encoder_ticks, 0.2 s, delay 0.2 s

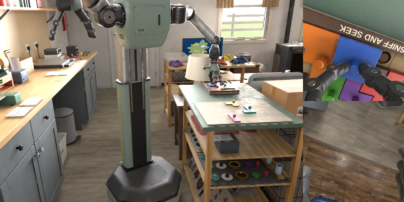R joints -6 139 1 98 -73 47 19, 429 -505 1295, 0 0 -100, 0 100 0, 126, tips 0 -75 145, 23 74 147, 0 74 147, -23 74 147. L joints 85 134 -130 103 -46 -5 43, 19 622 850, 2 0 -100, -97 23 -2, 10, tips 0 16 145, 23 -78 145, 0 -12 147, -23 -77 145. Torso joints 840. Base. Camera 1422 -739 1365, -82 47 -33, 50 86 -2
1976,3634,2062,3163,1219,2586,2264,126,0,-75,145,23,74,147,0,74,147,-23,74,147,3010,3570,573,3223,1530,1996,2536,10,0,16,145,23,-78,145,0,-12,147,-23,-77,145,840,0,0,2048

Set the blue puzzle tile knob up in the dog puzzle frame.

1976,3634,2062,3163,1219,2586,2264,126,0,-75,145,23,74,147,0,74,147,-23,74,147,3018,3561,558,3212,1539,1997,2527,0,0,15,144,23,-78,145,0,-10,146,-23,-78,145,840,0,0,2048
